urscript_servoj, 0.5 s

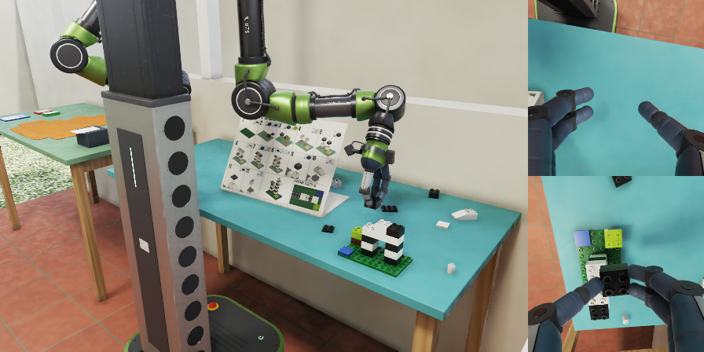R joints 62 -7 102 -35 -108 -74, 177 -523 148, 5 1 -100, 100 8 6, 25, tips 0 -22 144, 12 20 146, -12 20 146. L joints -21 -50 127 -36 -95 -63, 130 270 153, -1 0 -100, -8 100 0, 50, tips 0 34 145, 12 -33 146, -12 -33 146. Torso joints 777. Base. Camera -718 -1000 581, 68 65 -35, 68 -73 -2
servoj([1.0899, -0.1219, 1.7818, -0.6174, -1.8820, -1.2960]) # right
rq_move(205) # right
set_thumb([0.000, -0.022, 0.144]) # right
set_index([0.012, 0.020, 0.146]) # right
set_middle([-0.012, 0.020, 0.146]) # right
servoj([-0.3586, -0.8761, 2.2190, -0.6251, -1.6665, -1.0945]) # left
rq_move(155) # left
set_thumb([0.000, 0.034, 0.145]) # left
set_index([0.012, -0.033, 0.146]) # left
set_middle([-0.012, -0.033, 0.146]) # left
set_torso([0.777])
set_base([0.000, 0.000, 0.0000])

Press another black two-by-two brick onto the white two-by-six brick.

servoj([1.1879, -0.1111, 1.7384, -0.6296, -1.8259, -1.3201]) # right
rq_move(235) # right
set_thumb([0.000, 0.005, 0.133]) # right
set_index([0.012, -0.005, 0.135]) # right
set_middle([-0.012, -0.004, 0.136]) # right
servoj([-0.3604, -0.8753, 2.2184, -0.6248, -1.6678, -1.0932]) # left
set_index([0.012, -0.033, 0.147]) # left
set_middle([-0.012, -0.033, 0.147]) # left
